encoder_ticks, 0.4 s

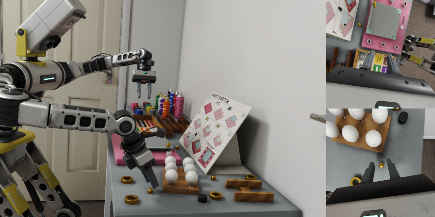R joints 82 49 -88 77 -89 56 -11, 600 -259 40, 38 29 -88, 60 -80 0, 35. L joints 123 75 -107 102 -60 81 -41, 428 304 210, 18 -44 -88, -93 -37 0, 36. Torso joints 308. Base. Camera 762 -1142 430, -16 97 -18, 98 18 8
2980,2609,1042,2923,1037,2687,1928,35,3444,2905,828,3210,1362,2968,1585,36,308,0,0,2048

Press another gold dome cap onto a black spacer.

2976,2610,1040,2925,1034,2681,1929,35,3444,2905,828,3210,1362,2968,1585,36,308,0,0,2048
